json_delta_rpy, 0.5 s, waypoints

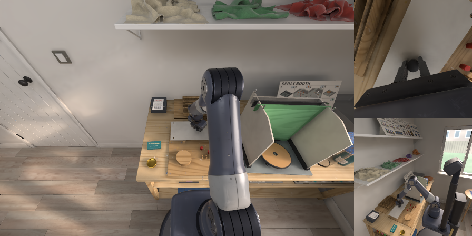R 562 15 66, 18 -19 -97, -71 -71 1, 29. Base. Head 0 49. Camera 20 154 786, 66 0 -75, 0 -100 0

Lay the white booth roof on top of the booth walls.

{"arm": {"position": {"x": 5.8, "y": -34.2, "z": 196.1}, "rotation": {"roll": -1.1, "pitch": 0.1, "yaw": -0.9}, "grip": 0.00}, "base": {"forward": 0.0, "left": 0.2, "turn_left": 0.0}}
